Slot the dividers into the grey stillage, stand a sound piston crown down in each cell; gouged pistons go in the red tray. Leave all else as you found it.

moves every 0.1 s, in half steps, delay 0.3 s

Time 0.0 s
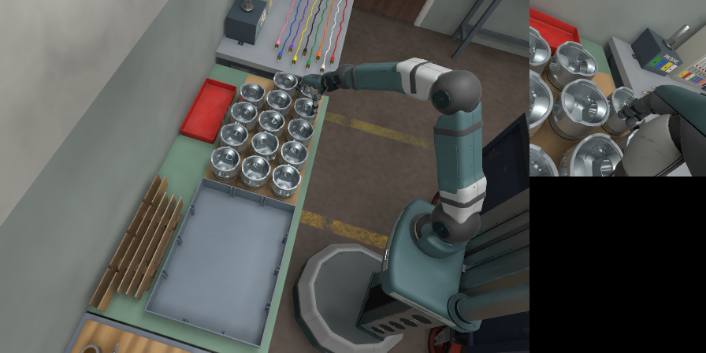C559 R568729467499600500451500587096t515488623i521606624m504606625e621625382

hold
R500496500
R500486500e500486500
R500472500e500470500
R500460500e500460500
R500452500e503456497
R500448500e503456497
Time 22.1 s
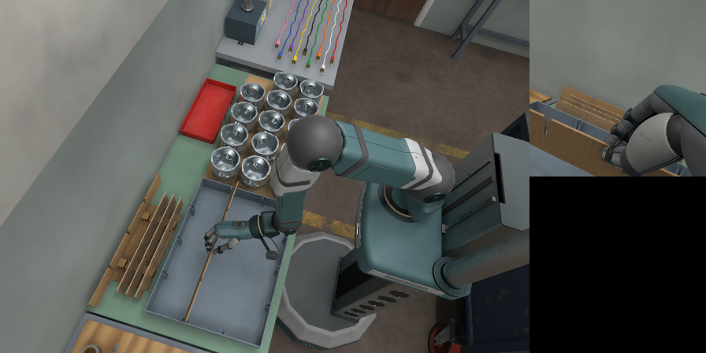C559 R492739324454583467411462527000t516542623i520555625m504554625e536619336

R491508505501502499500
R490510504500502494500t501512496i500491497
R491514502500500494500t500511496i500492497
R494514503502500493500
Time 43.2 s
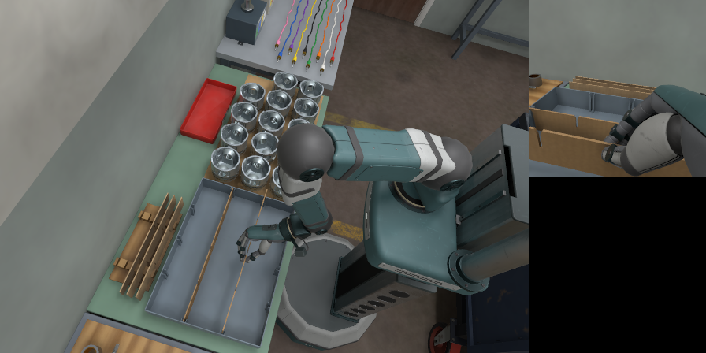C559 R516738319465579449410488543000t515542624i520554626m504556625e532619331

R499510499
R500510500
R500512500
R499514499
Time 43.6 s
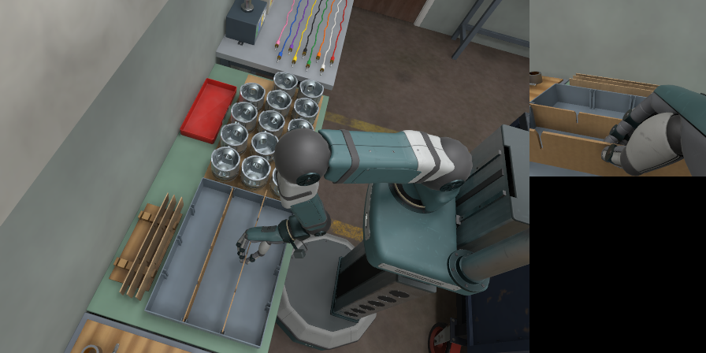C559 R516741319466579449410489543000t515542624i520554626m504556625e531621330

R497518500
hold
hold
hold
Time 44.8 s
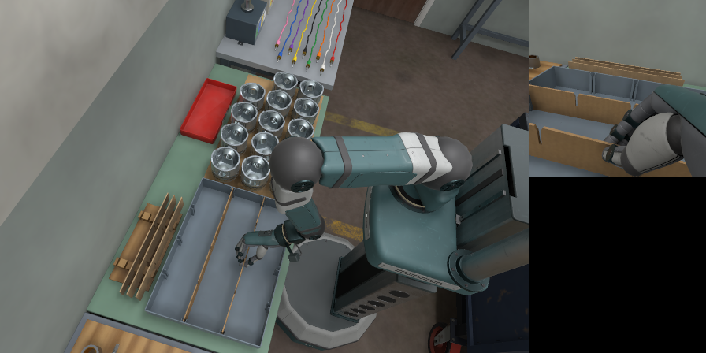C559 R516750319470581450410493543000t515543623i520554626m504557626e530628330

hold
hold
R500500500
hold
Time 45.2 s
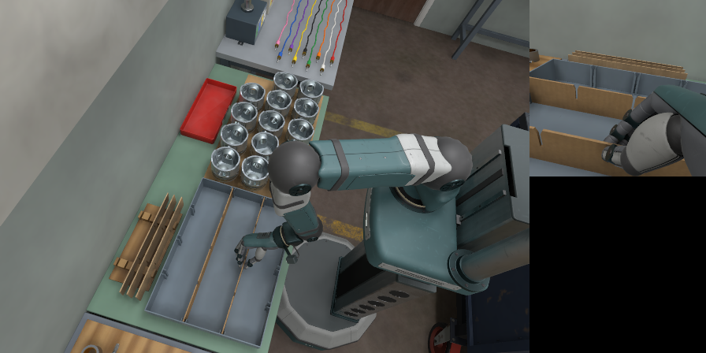C559 R516753318471582450410494543000t515542623i520554626m504557625e529630330

hold
hold
R500500500
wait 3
Rt502511496i500491497m500497499
R501502501t501503499i500497499m500499500
Rt500499500i500501500m500501500
Rt500497500i499503500m500503500
Rt500496500i499505500m500505500
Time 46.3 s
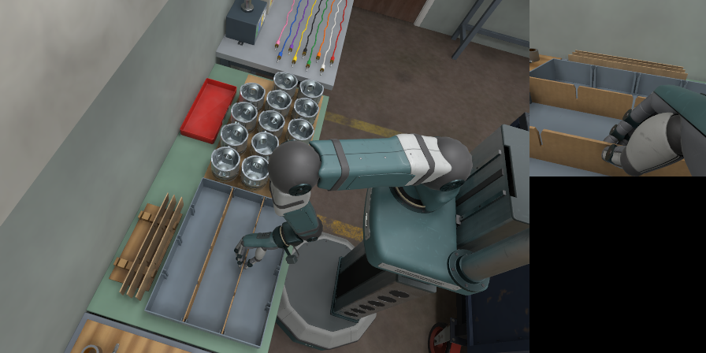C559 R515753318471582450410494543000t515542623i520555626m504557625e529630330

R499494501
R490456504506496500500t500497500i500503500m500500499
R478420506513492496500t500497501i501501500m500499500
R454430509526484493500t500497501
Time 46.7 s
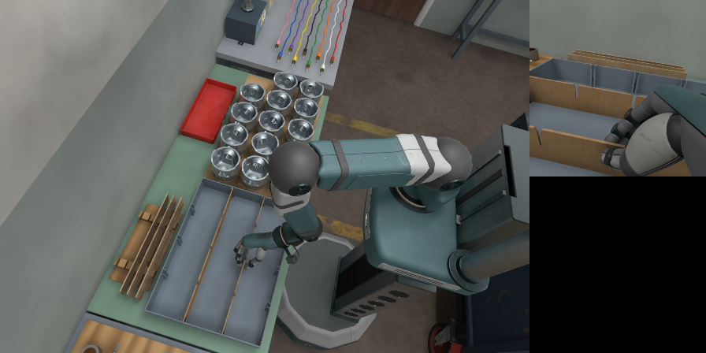C559 R516753318471582450410495543006t515538624i520558626m504561625e529630330

R431460514536476489500
R420478516540472488500t500498500
R420486519539468486500
R421486521539466486500
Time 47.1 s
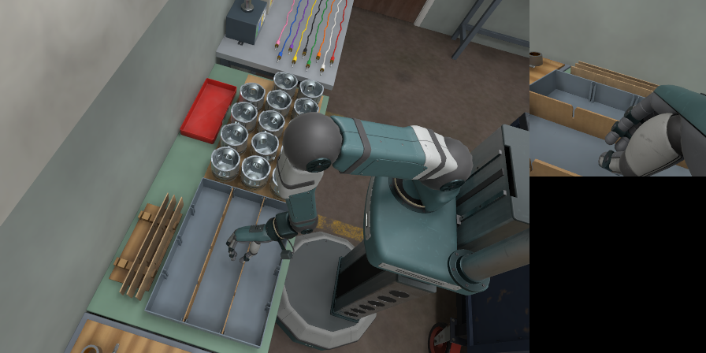C559 R509741321479589460406492533010t515535625i520560626m504561625e533613332

R423486519536464486500i501500500
R424488518535464485500
R423490519532462484500
R426490519532462484500
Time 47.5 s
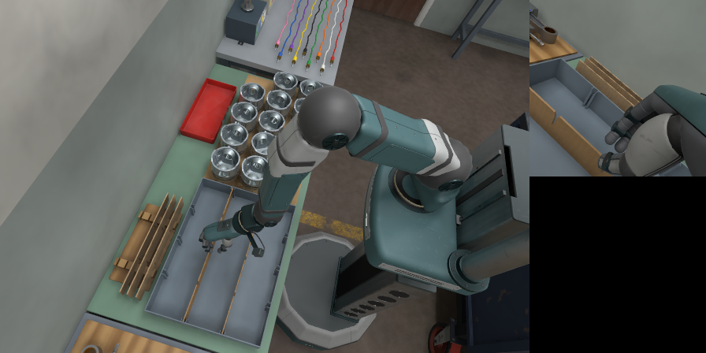C559 R491738325495599485400496507012t515533624i521560626m504561625e538601336

R427490518529460484500
R427490518526458484500
R426490519526458484500
R426492519523456484500
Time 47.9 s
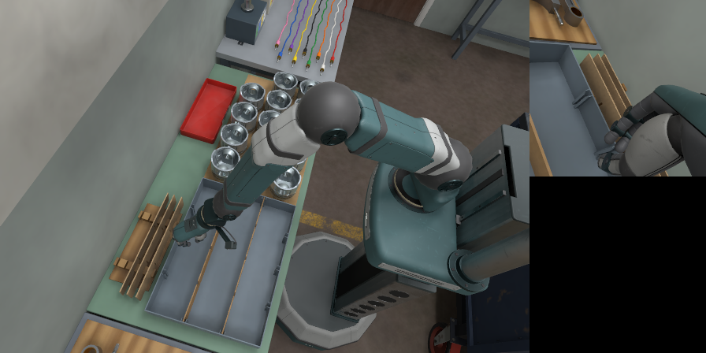C559 R475736330508599510403510478012t515533624i521560626m504561625e538601338

R428492519523456484500
R428492519521454484500
R427492518518454484500
R427492518516454485500
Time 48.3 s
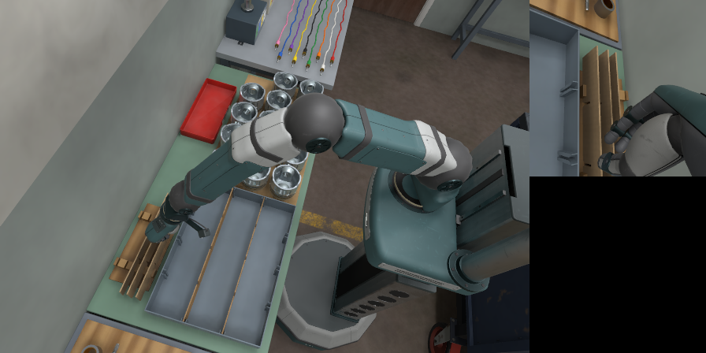C559 R459733335513594533417528452012t515533624i521560626m504561625e534609339

R433490518515458487500
R460492512508472490500
R486496505503490497500
hold
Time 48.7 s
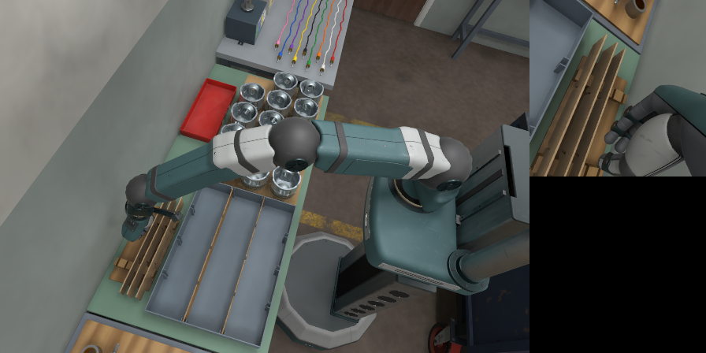C559 R441731340509586550445547431012t515533624i521560626m504561625e528632340

hold
hold
R499508501e500508500
R500524500e500524500
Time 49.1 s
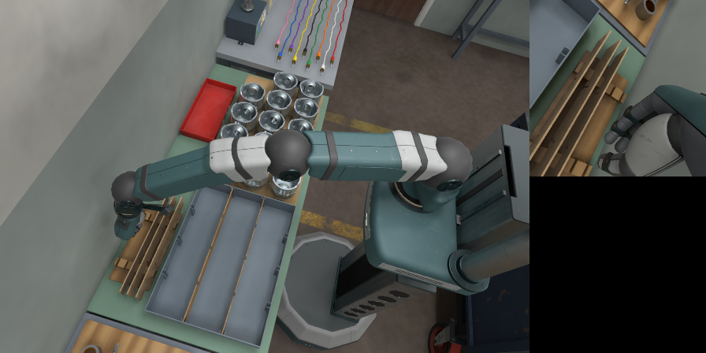C559 R440731341508585552449548429012t515533624i521560626m504561625e528636340

R500540500e500538500
R500544500e500544500
R500544500e500544500
R500542500e500542500
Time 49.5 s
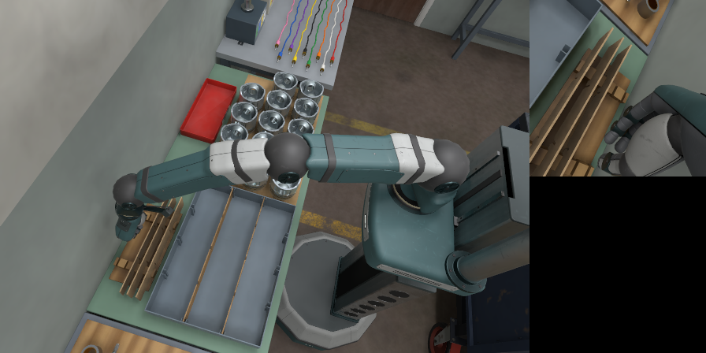C559 R440735341508585552449548429012t515533624i521560626m504561625e528638340

R500534500e500534500
R500518500e501520501
hold
hold
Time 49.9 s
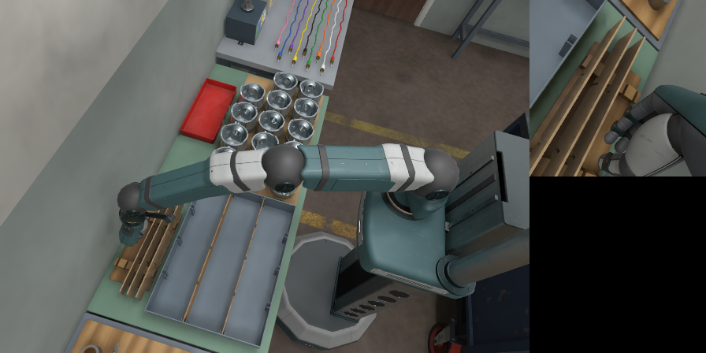C559 R439745341508585552449548429012t515533624i521560626m504561625e528650340

hold
hold
Rt503502500i500498500m500498500
Rt512518495i499487495m501487494
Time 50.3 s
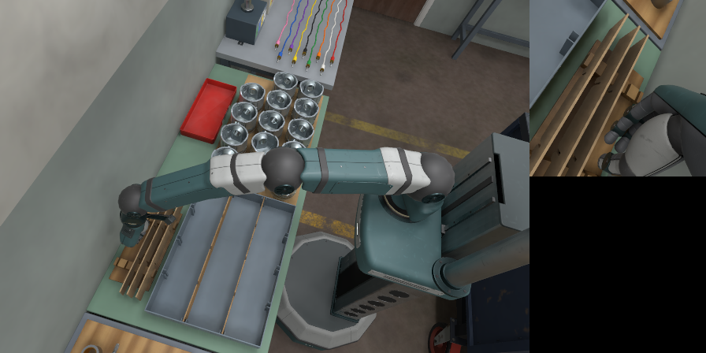C559 R439746341508585552449548429012t515533624i521560626m504561625e528650340

Rt511518494i499487495
Rt510516495i499490496m501488493
Rt507510496i499492496m500493495
Rt507510496m500495495
Rt506508496
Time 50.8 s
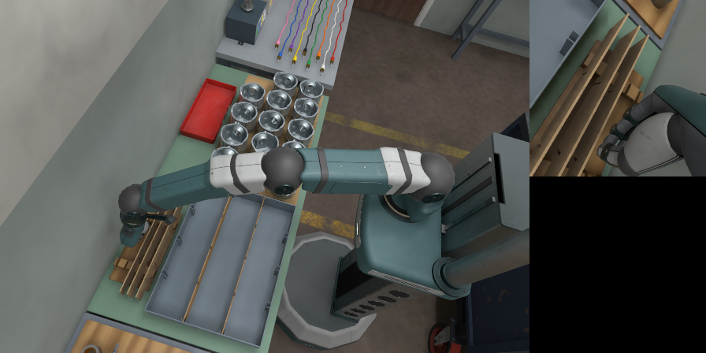C559 R439746341508585552449548429000t524543622i521553624m505550621e528650340

Rt504507497i500492496m500499498
Rt503504498i500494496
Rt503503498i500495496
Ri500496497
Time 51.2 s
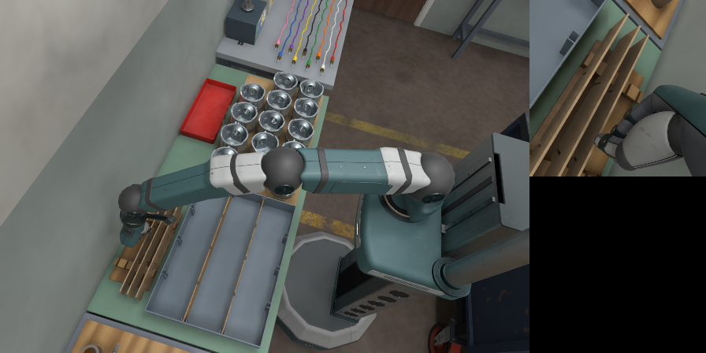C559 R439746341508585552449548429000t532549620i520549621m505543615e528651340

Rt502501499i500497498
Rt498489505
Rt502489505
Rt503491504
hold
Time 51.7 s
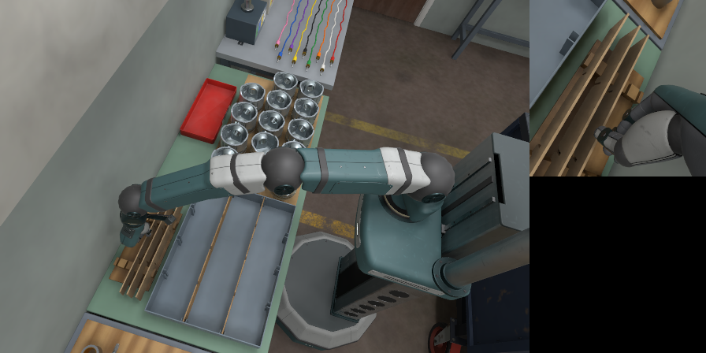C559 R439746341508585552449548429000t537552618i520542617m505543614e528651340

Rt503499500
Rt504499499
Rt504500499
Rt504500499
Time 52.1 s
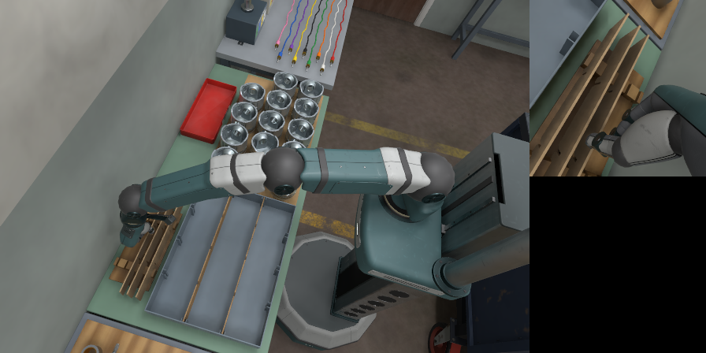C559 R439746341508585552449548429000t539542623i520541616m505543614e528651340

Rt503500499
hold
hold
Rt497511496
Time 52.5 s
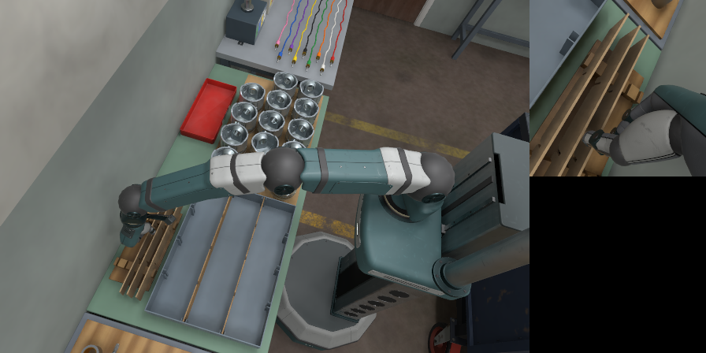C559 R439746341508585552449548429000t544541622i520541616m505543614e528651340

Rt496511496
hold
hold
hold
hold
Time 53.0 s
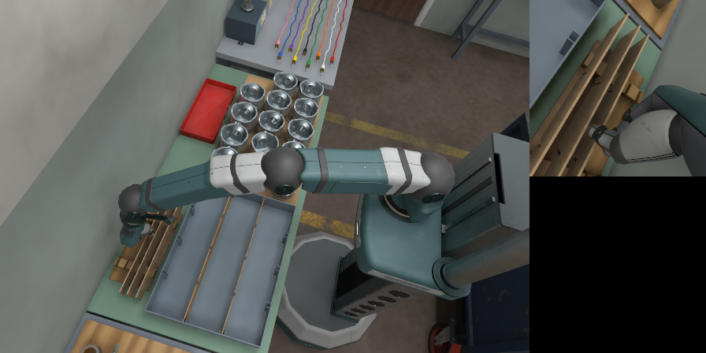C559 R439746341508585552449548429000t542550618i520541616m505543614e528651340

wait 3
R499518499
R497536497
R497544497500498500500
R497540500
R500524500
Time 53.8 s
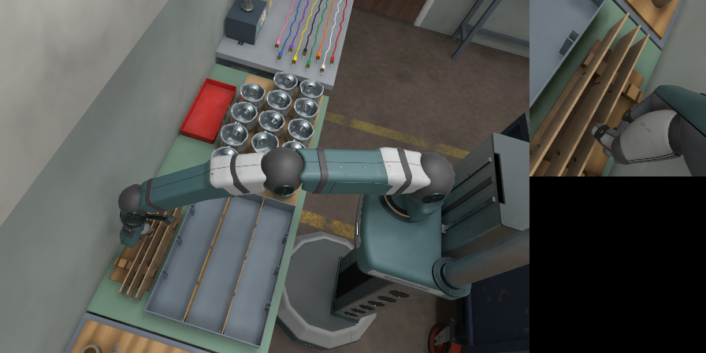C559 R439747340508585552449548429000t541552617i520541616m505543614e528652340

R501508501i500501500
Ri500502500
Ri500503501
R500502500t491504500i500503502
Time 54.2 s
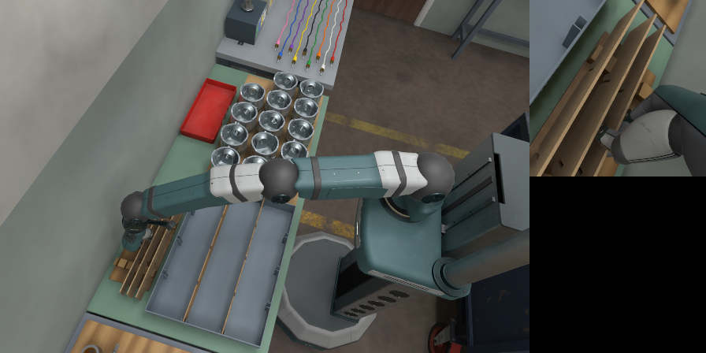C559 R439755340508585552449548429000t542552617i520540616m505543614e528661340

Rt487507499i500503503
Rt487508498i501503503
Rt487509497i501501502
Rt488509497i500500501
Ri500499500
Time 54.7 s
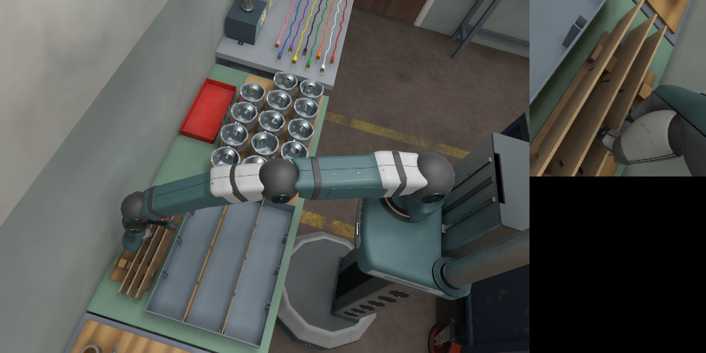C559 R439755340507585552449548428000t537553617i520542616m505543614e528661340

hold
hold
hold
hold
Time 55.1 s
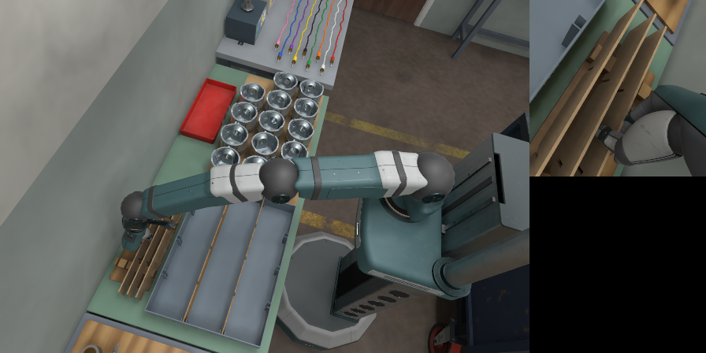C559 R438755340507585552449548428000t537554618i520543618m505543614e528661340

R501490499
R501470499
R500436500
R501414499500502500500
R509420495499506499500
R519440488497514497500
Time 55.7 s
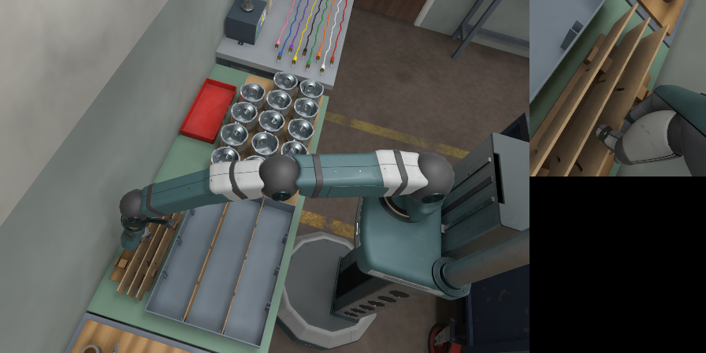C559 R439750340508585552450548428000t537554617i520544618m505543614e527658340

R538464479493530495500
R555484469489546494500
R568494462488554492500
R574498459488558492500
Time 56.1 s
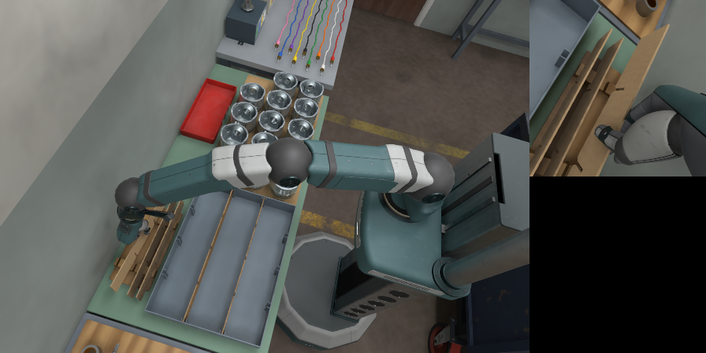C559 R442735338512586549444547432000t537554617i520544618m505543614e529641340

R574498459488558492500
R576498458489558491500
R576500458489560491500
R577500460489560491500
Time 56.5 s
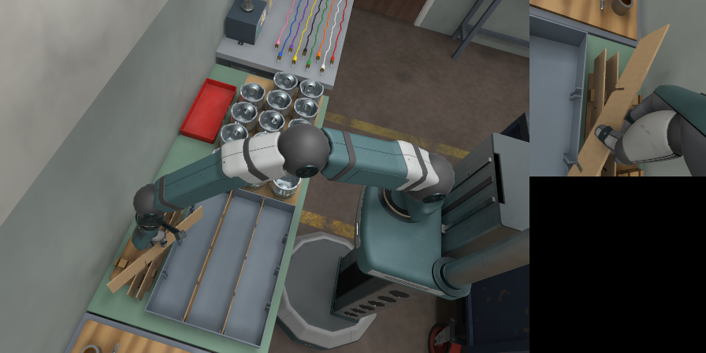C559 R458734329534589531423545455000t537554617i520544618m505543614e533626337

R580498460492560491500
R581498458492560491500
R584500456493560490500
R583500457493558490500
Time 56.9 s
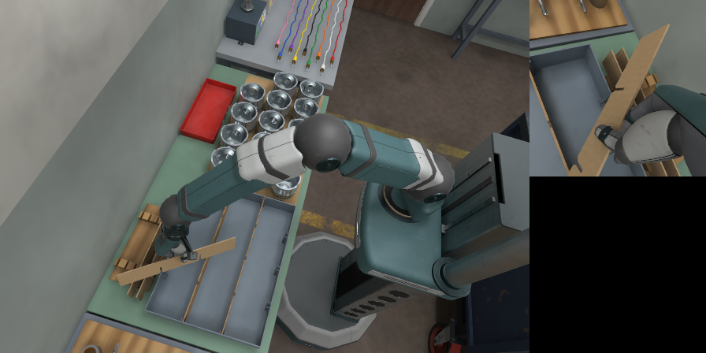C559 R476734320548588505413548489000t537554617i520544618m505543614e539615334

R575502461496552493500
R564506466496544493500
R539514481499526496500
R515520492500510497500
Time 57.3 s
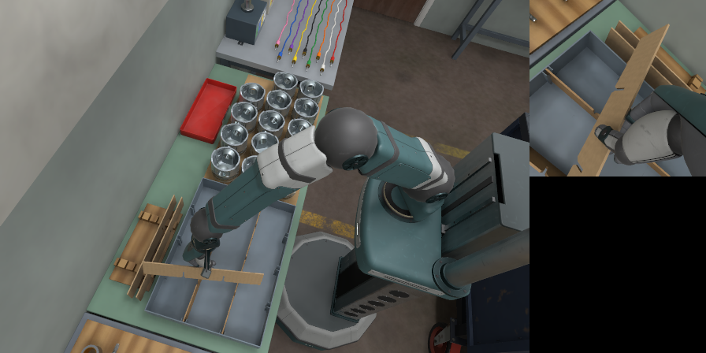C559 R494733309550584479419554525000t537554617i520544618m505543614e545606330

R501514499
hold
R500500500
hold
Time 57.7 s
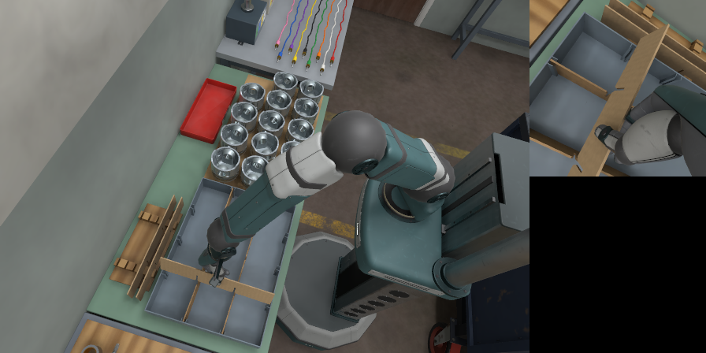C559 R501737305548583470426556537000t537554617i520544618m505543614e548604327

R500502500
R501510499502498496500
R504518496502498493500
R503520497
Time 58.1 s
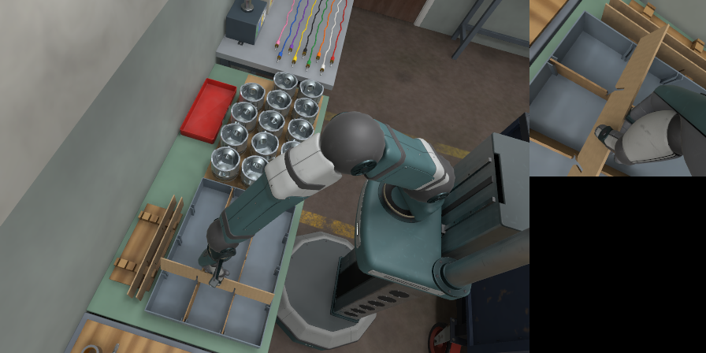C559 R501737305548583470426556537000t537554617i520544618m505543614e547605327

R500518500
R497508500
R496504501
R499504501500500503500
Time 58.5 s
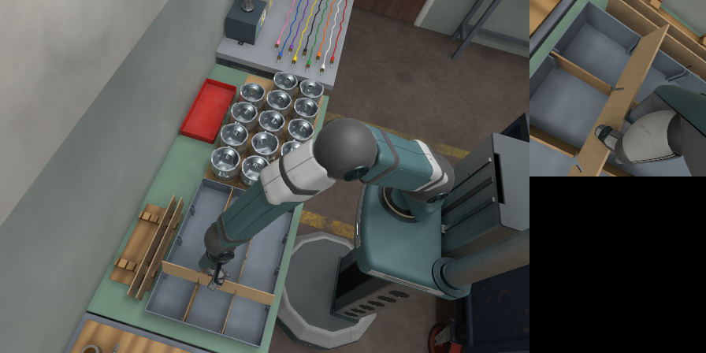C559 R502741305551581471428558537000t537554617i520544618m505543614e545607326

R501508501498500504500
R504510502
R503512500
R500512500
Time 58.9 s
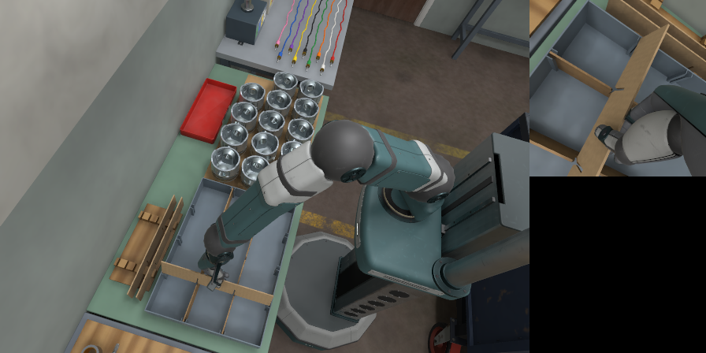C559 R501742305550582471427558537000t537554617i520544618m505543614e545609326

R499512499
R500508500
hold
hold
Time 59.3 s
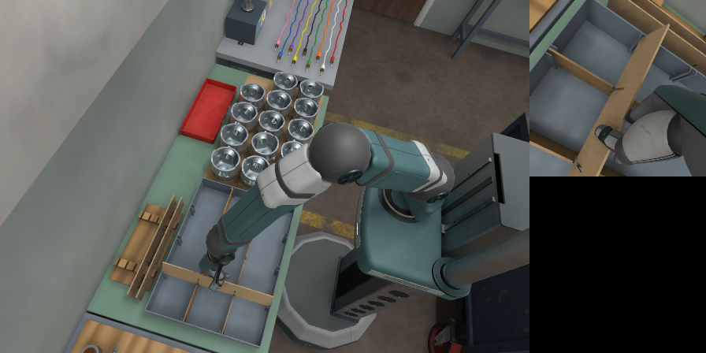C559 R501745305549582470427557537000t537554617i520544618m505543614e544610326

R501502499
R499504496
R499506493
R499510490
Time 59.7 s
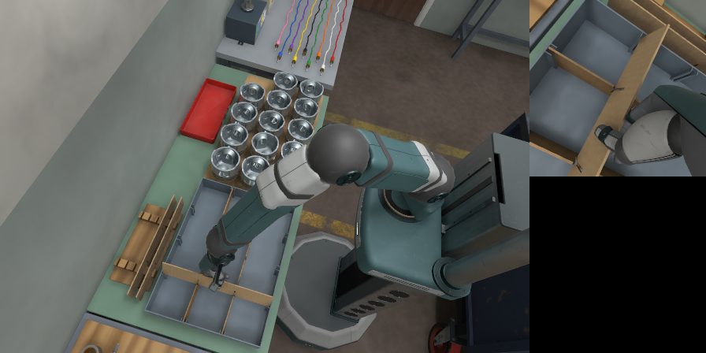C559 R501745305549582470427557537000t537554617i520544618m505543614e543611326

R499512490500500500500
R499514490
R499518490
R499522490
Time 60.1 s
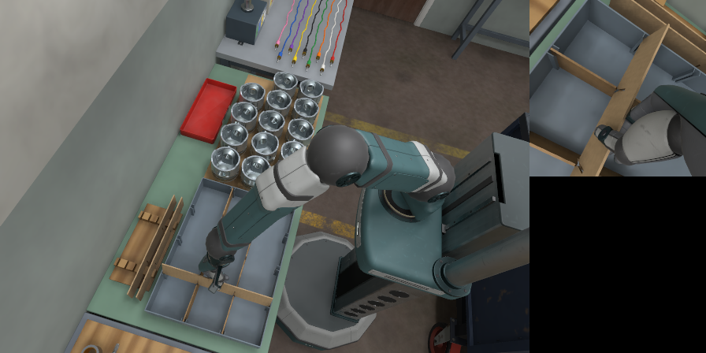C559 R501746304549582470426557537000t537554618i520543618m505543614e543611325

R499500499500500500500t495509497
hold
Rt496505498i500498499
Rt495505498
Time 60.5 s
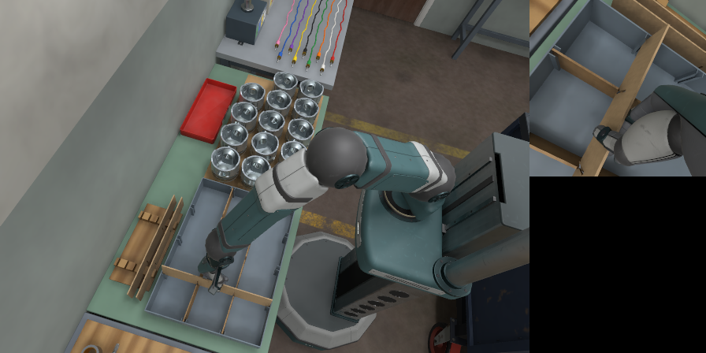C559 R501747303549582471426557536000t538553618i520543617m505543614e542612324

Rt494505499
R499502499t493505499
R500498500
R499486499
R499474499
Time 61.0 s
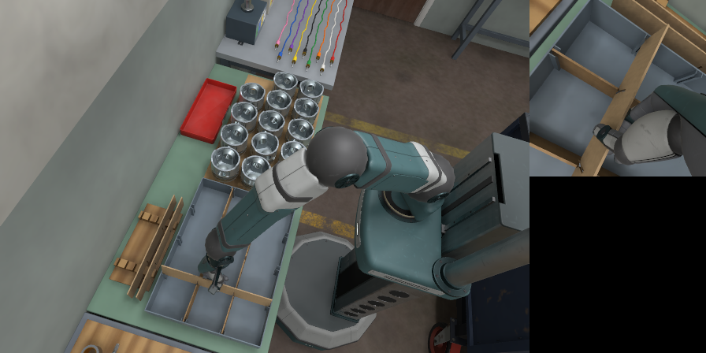C559 R501746303549582471426557536000t539553618i521543618m505543614e543612325

R499464499
R501464499
R500466497
R500470500
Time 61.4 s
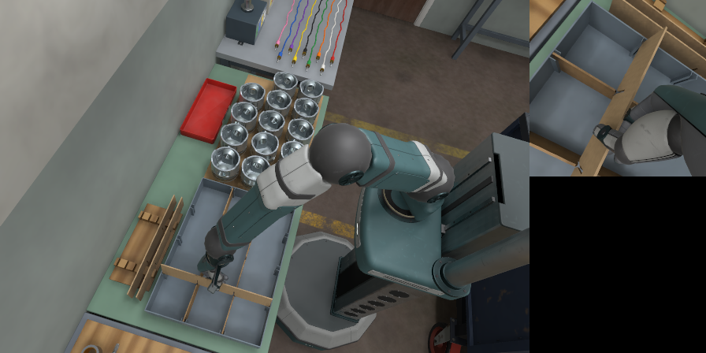C559 R500743304549582471426557536000t539554617i521544618m505543614e544610325

R501482501
hold
hold
R500500500
